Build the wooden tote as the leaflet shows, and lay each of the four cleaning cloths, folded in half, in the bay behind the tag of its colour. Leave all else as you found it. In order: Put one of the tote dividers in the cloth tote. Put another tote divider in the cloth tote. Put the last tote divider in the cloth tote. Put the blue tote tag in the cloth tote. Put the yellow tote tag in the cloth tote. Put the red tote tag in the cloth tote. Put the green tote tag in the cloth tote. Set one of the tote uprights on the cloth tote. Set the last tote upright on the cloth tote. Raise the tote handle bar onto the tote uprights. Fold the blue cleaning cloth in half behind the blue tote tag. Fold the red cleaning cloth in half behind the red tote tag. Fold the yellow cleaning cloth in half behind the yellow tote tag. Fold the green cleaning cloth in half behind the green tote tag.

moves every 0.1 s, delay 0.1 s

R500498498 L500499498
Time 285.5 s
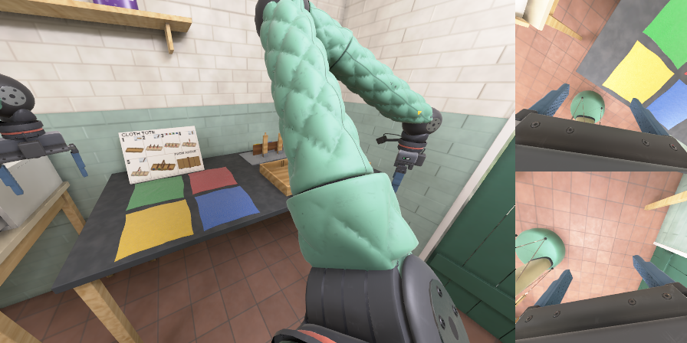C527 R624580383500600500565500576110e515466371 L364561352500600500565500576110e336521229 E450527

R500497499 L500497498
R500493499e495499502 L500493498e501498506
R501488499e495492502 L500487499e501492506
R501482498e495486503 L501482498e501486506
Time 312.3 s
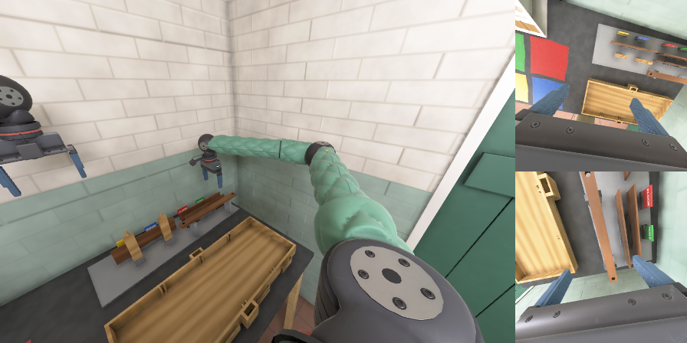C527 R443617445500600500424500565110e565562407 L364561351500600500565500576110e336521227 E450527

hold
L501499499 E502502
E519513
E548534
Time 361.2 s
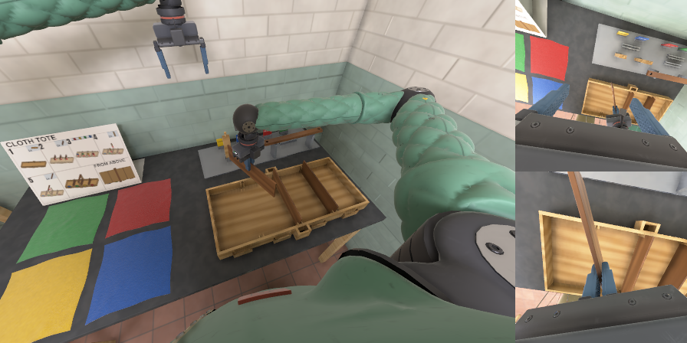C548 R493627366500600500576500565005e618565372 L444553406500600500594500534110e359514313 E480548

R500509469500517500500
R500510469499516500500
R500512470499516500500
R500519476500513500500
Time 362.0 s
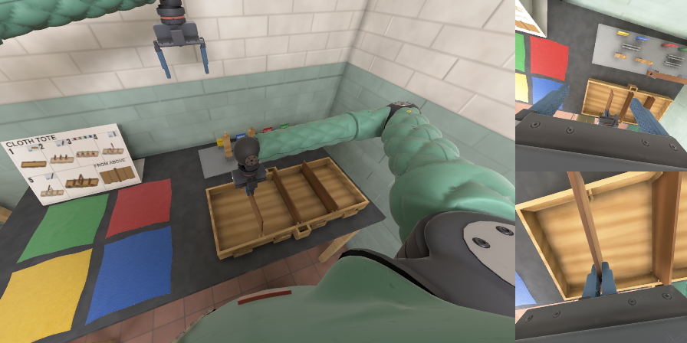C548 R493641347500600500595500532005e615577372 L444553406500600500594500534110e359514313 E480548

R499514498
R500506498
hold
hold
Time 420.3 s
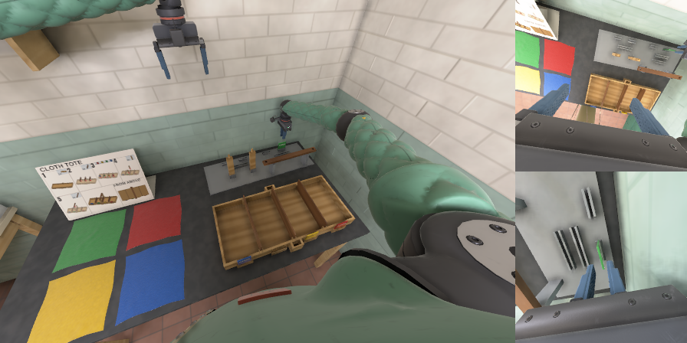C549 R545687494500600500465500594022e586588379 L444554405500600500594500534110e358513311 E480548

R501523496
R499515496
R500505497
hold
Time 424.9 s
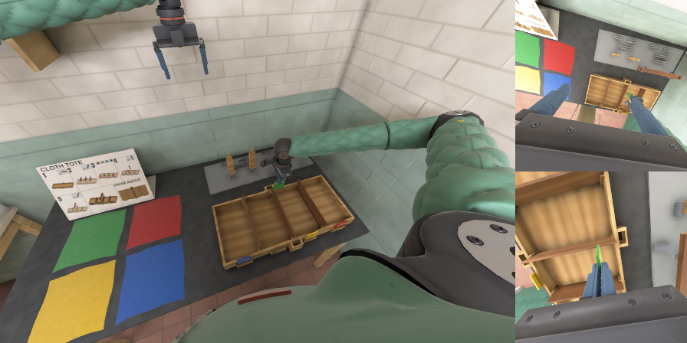C548 R527668380500600501468499595004e644574353 L443554406500600500594500534110e358514312 E480548

R485504453e488512507
R485504452e487514507
R485504453e485514508
R487505452
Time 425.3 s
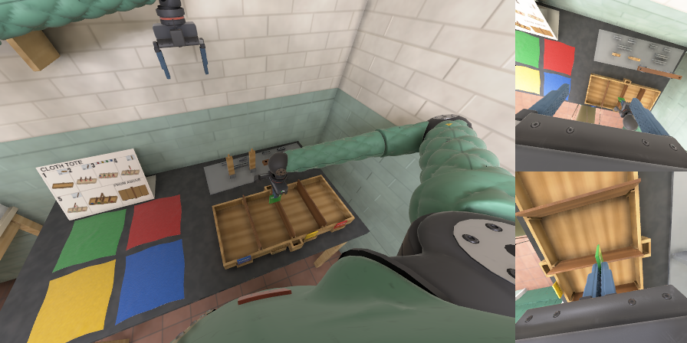C548 R521671361500600501468499595004e641578355 L444554406500600500594500534110e358514312 E480548

R491507453
R497508454
R504510454
R510511453e502513494
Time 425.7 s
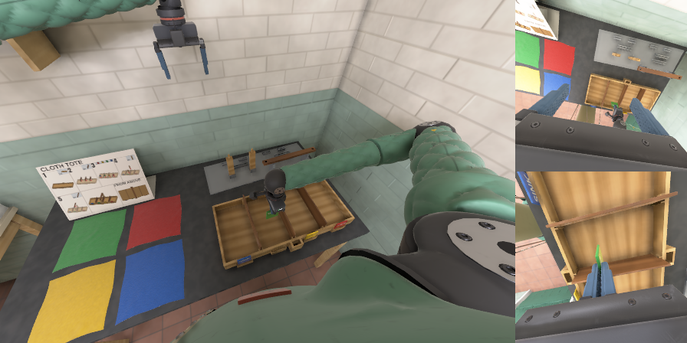C548 R517674343500600501468500595004e637584356 L444554406500600500594500534110e358514312 E480548

R514512454e505511492
R514512456e505512491
R513512461e505511492
R510510468
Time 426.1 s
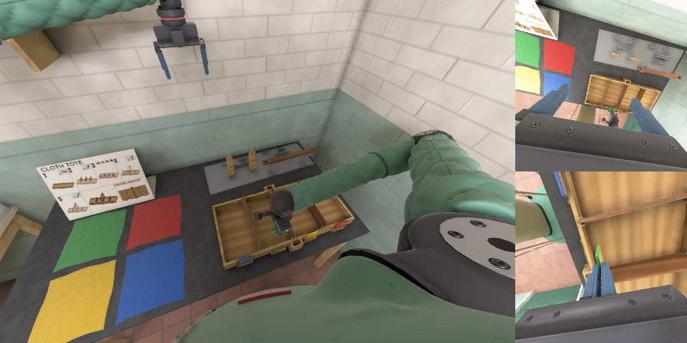C548 R522679325500600501468499595004e639590352 L444554406500600500594500534110e358514313 E480548

R506510480
R502509490
R500506497
hold
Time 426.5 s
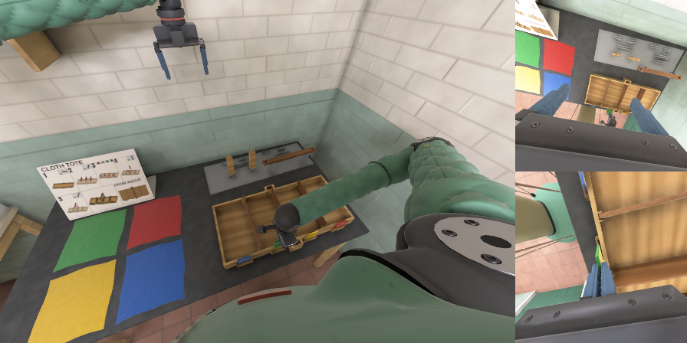C548 R525684316500600501468500595004e640594350 L443554406500600500594500534110e358514313 E480548

hold
hold
hold
R499500498
R499501498
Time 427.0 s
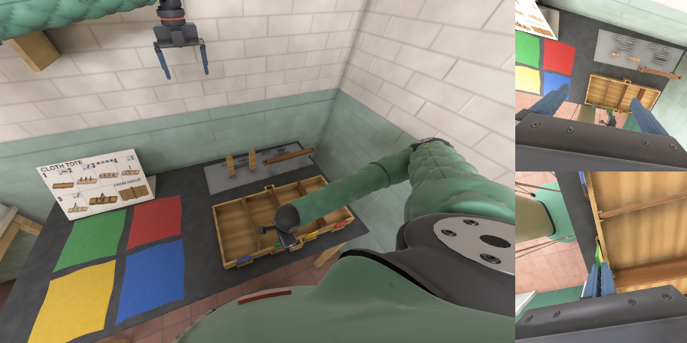C548 R525685316500600500468500595004e640594350 L444554406500600500594500534110e358514313 E480548

R498503498
R498503498
R498504499
R499505499
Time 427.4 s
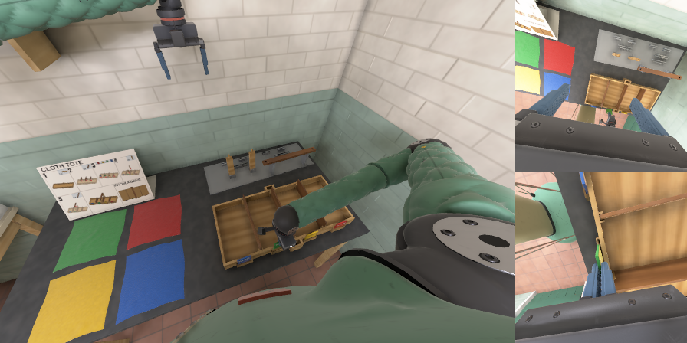C548 R525686316500600500468500595004e639596350 L444554406500600500594500534110e358514313 E480548

R500505499
R500505499
R500504499
R499505498
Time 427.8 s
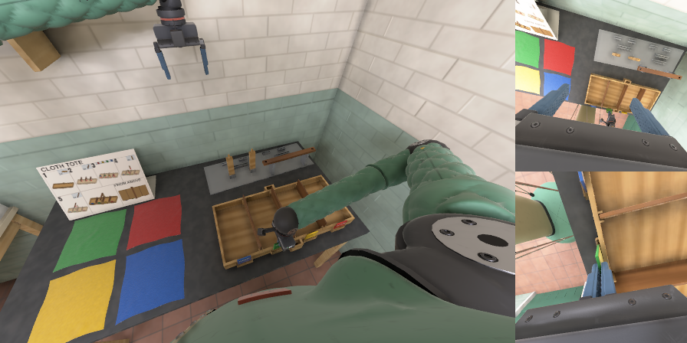C548 R525689316500600500468500595004e639597350 L444554406500600500594500534110e358514313 E480548

R499505498
R499505498
R500504499
R500505499
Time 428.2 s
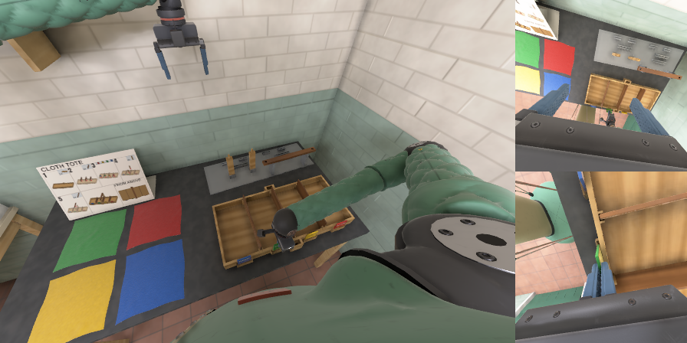C548 R524691316500600500468500595004e638598350 L444554406500600500594500534110e358514313 E480548

R500505499
R499505498
R499504498
R499504499
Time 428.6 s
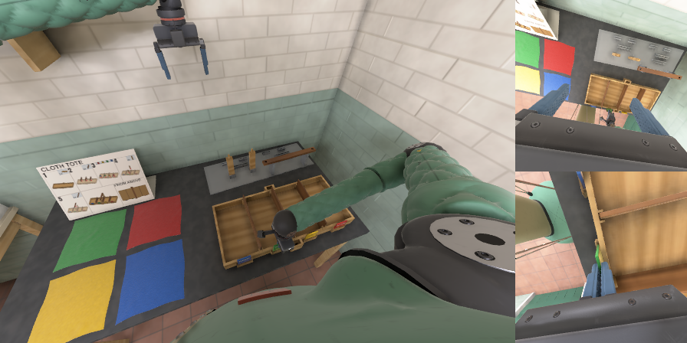C548 R524694316500600500468500595004e638599349 L444554406500600500594500534110e358514313 E480548

R500499499
hold
hold
hold
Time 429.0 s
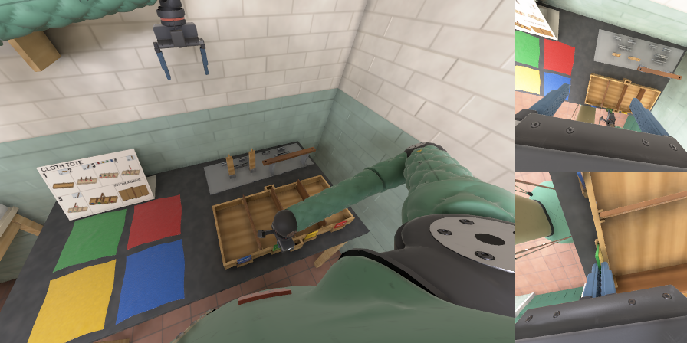C548 R525693316500600500468500595004e638599349 L444554406500600500594500534110e358514313 E480548

hold
hold
R499498499
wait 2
R499500500
R499501500
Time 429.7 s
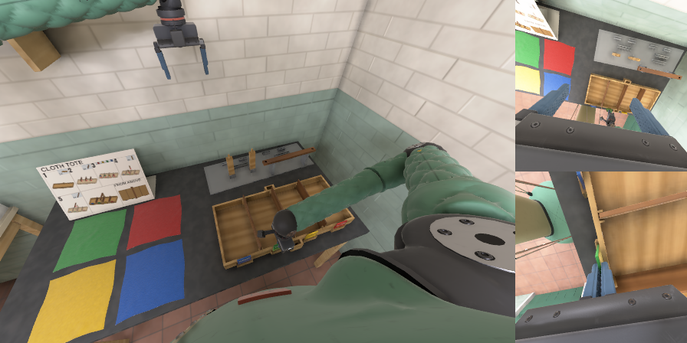C548 R524693316500600500468500595004e638599349 L444554406500600500594500534110e358514313 E480548

R499503499
R500504498
R500504498
R500504499
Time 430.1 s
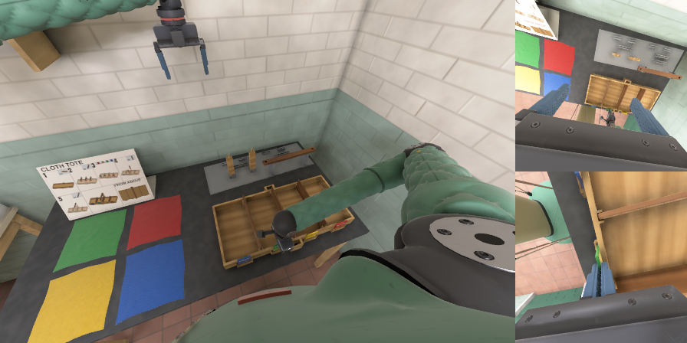C548 R524695316500600500468500595004e638600349 L444554406500600500594500534110e358514313 E480548

R499504499
R499504499
R499504498
R500504498
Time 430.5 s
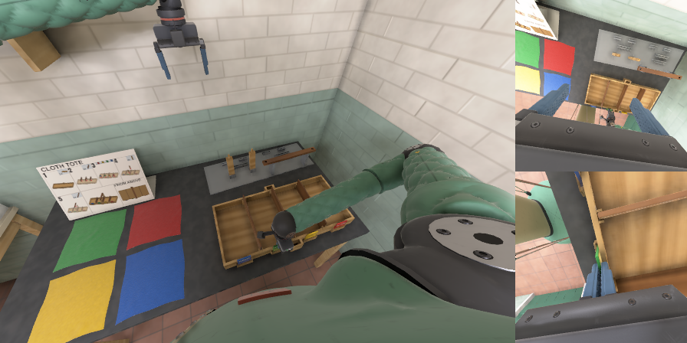C548 R524697316500600500468500595004e637600349 L444554406500600500594500534110e358514313 E480548

R500504498
R500504499
R499503499
R499499499
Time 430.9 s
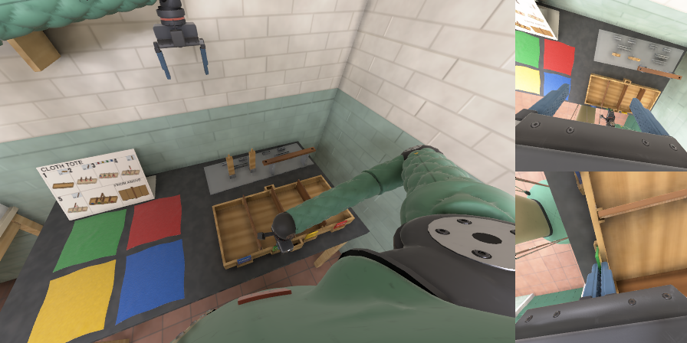C548 R525699316500600500468500595004e637601349 L444554406500600500594500534110e358514313 E480548

hold
hold
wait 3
R500499498500500500518
hold
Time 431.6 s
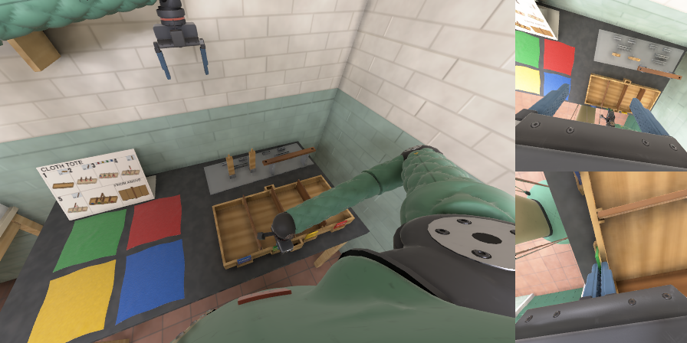C548 R524699316500600500468500595004e637601349 L444554406500600500594500534110e358514313 E480548

hold
R499499499
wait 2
R500498499
R500493499
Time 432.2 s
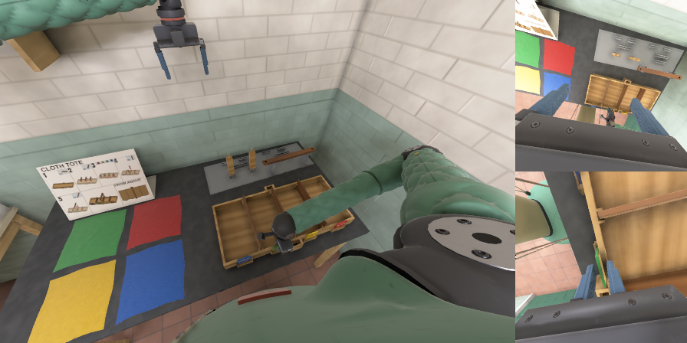C548 R524699316500600500467500595022e637601349 L444554406500600500594500534110e358514313 E480548

R499487499500501500500
R499479499
R499473501
R497470510
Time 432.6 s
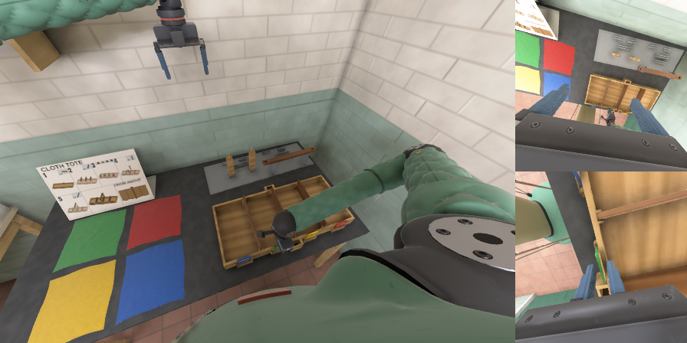C548 R524695316500600500468500595022e638600349 L444554406500600500594500534110e358514313 E480548

R494472521500500500503
R492477532
R490482539500500500504e497479512
R489484542
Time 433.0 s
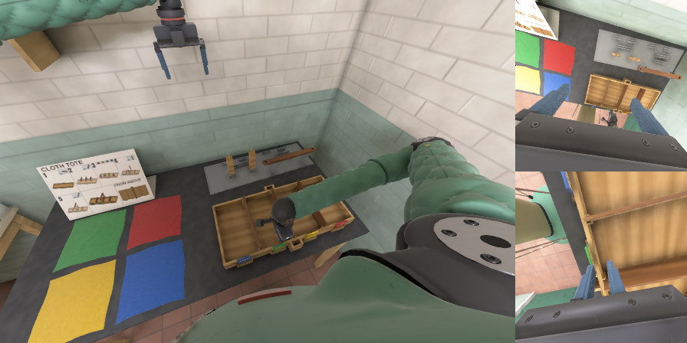C548 R523684325500600500468500595025e640593351 L444554406500600500594500534110e358514313 E480548

R489484542
R490484541
R490483541
R489484541501500500503
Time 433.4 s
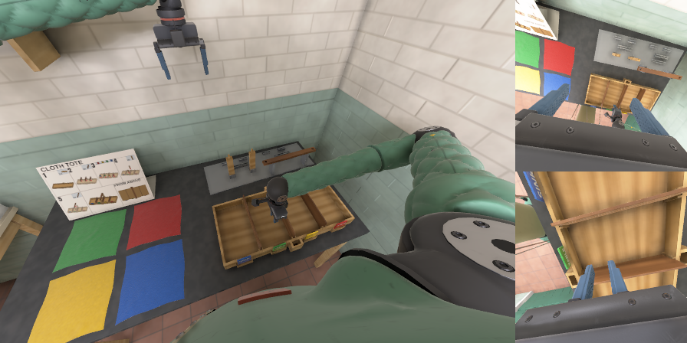C548 R519678342500600500468500595026e638586354 L444554406500600500594500534110e358514312 E480548

R489485541501500500504e488489512
R488487543e486490513
R488488542500499500500e487492512
R488489543e485494512
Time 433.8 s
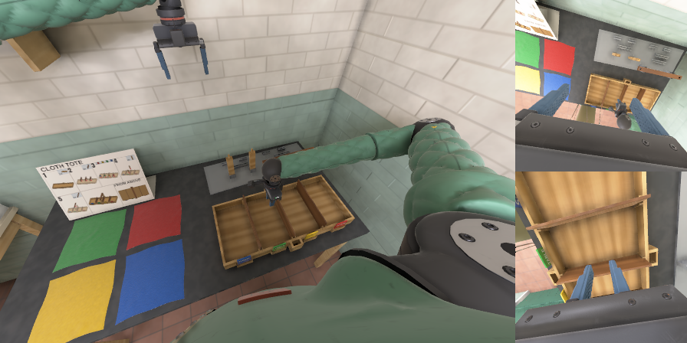C548 R514672360500600500468500595030e635581358 L444554406500600500594500534110e358514312 E480548

R488489543500499500503e484494513
R488488543
R488488542
R488488543
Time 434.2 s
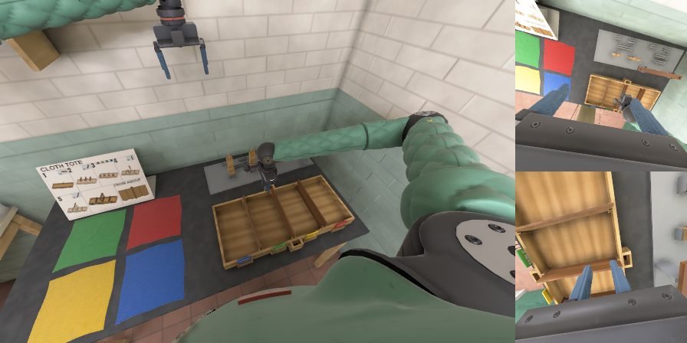C548 R509667380500600499467501594033e629578363 L444554406500600500594500534110e358514312 E480548

R488489542501499499500
R488489543e476496515
R488489543501499500504e477496514
R488488543e476496514
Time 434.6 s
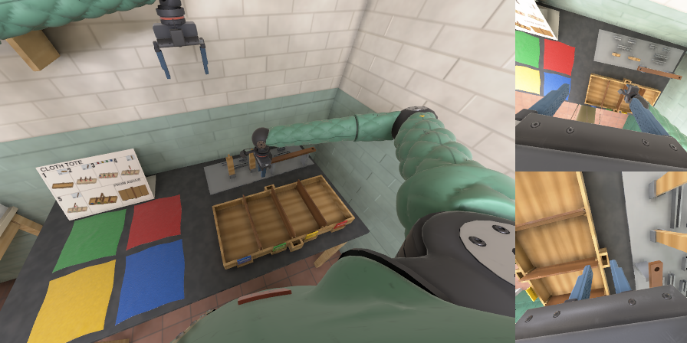C548 R505664396501600500466500594033e624576367 L444554406500600500594500534110e358514312 E480548

R488489542500499500505
R488488543
R488490543
R487491543
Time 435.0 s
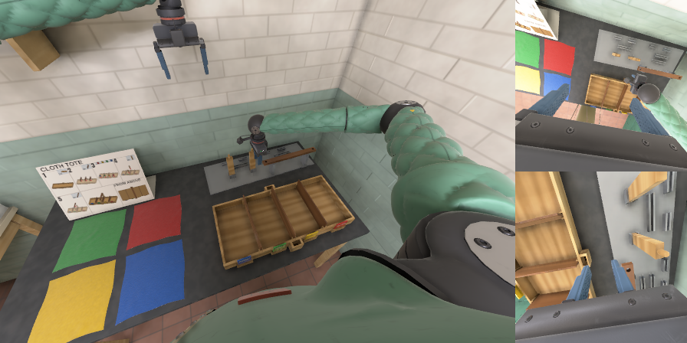C549 R501660414500600499465501594038e617575371 L444554405500600500594500534110e358514312 E480548

R488494542501500500500e468501514
R488497542e466501514
R489501540
R491513530
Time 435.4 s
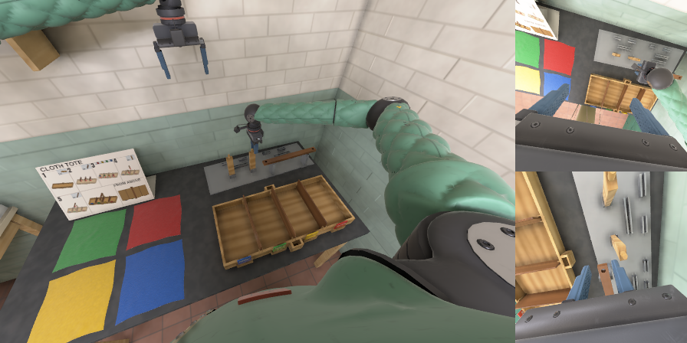C549 R496658432500600499465501594038e607574376 L444554405500600500594500534110e358513312 E480548

R494524520
R497535508
R499540502
R500540498e481522501
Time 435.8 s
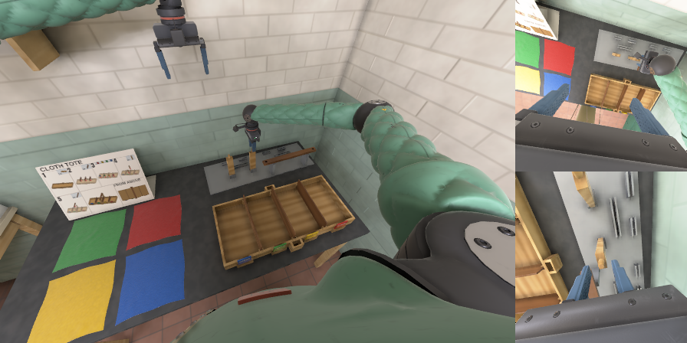C549 R494669442500600499465501594038e599581377 L444554405500600500594500534110e359513311 E480548

R500532498e482517501
R499523498
R500515498
R499506498
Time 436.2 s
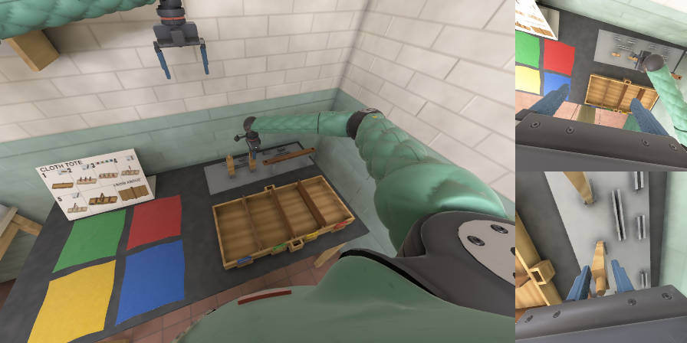C549 R494683442500600500465500594038e596586377 L444554405500600500594500534110e358514311 E480548

hold
R499498499
hold
R500498499500500500462
hold
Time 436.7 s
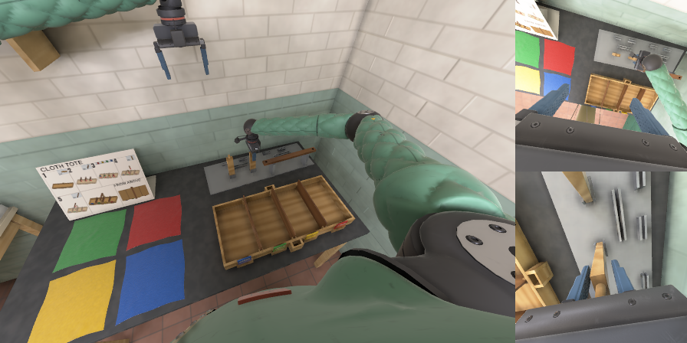C549 R494684442500600500465500594038e596586377 L444554405500600500594500534110e359513312 E480548

hold
R499498498
hold
hold
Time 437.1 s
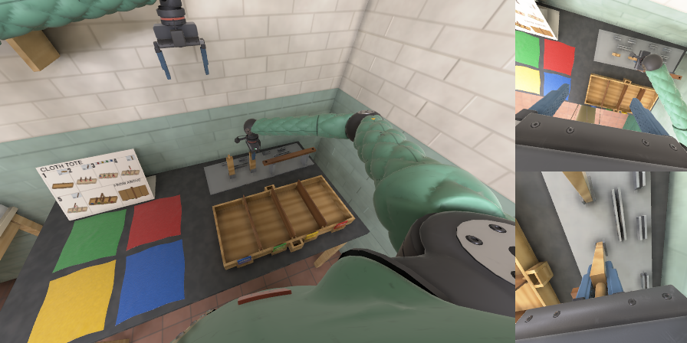C549 R494684442500600500465500594018e596586377 L444554405500600500594500534110e359513312 E480548

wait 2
R500494498
R500490498
R499482499
R499477499
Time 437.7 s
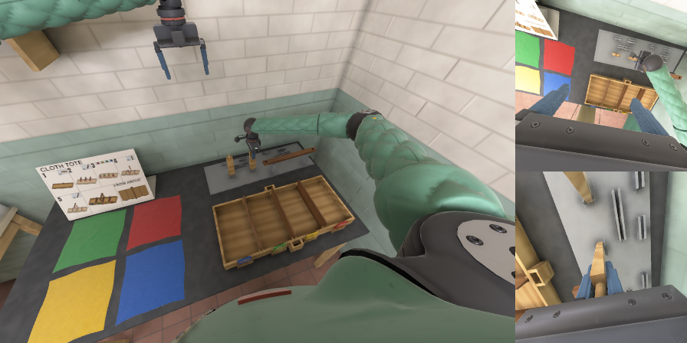C549 R494682442500600500465500594017e596585377 L444554405500600500594500534110e359513311 E480548

R500470499
R501466498
R501467495e498487504
R502473490
